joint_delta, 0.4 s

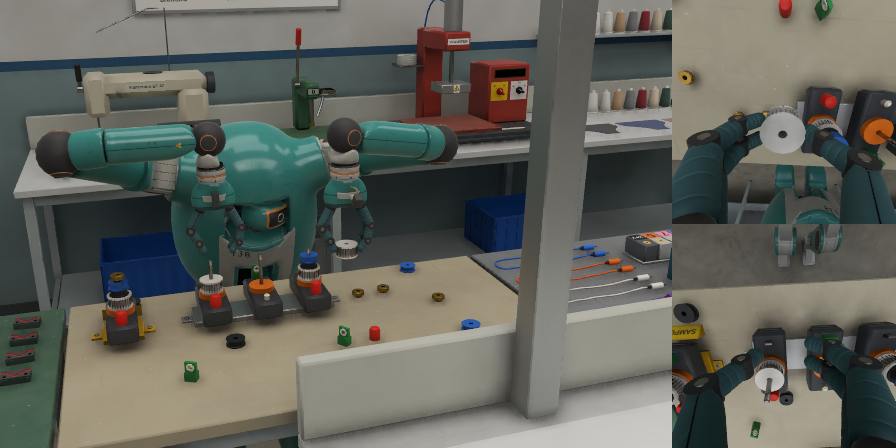R joints 131 73 -74 126 115 -90 -7, 385 -134 132, 0 2 -100, 1 100 2, 45, tips 0 -32 146, 12 30 147, -12 30 147. L joints 122 61 -67 102 -75 101 -19, 490 122 143, 1 0 -100, 0 -100 0, 39, tips 0 28 145, 12 -28 146, -12 -28 146. Torso joints 368. Base. Camera 1867 -319 688, -90 28 -33, 30 96 -1

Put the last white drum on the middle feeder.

R435690500590478512384501t500499500i500500500m500500500 L592361477422537504586485t500484495i500513497m500512497 B500500500
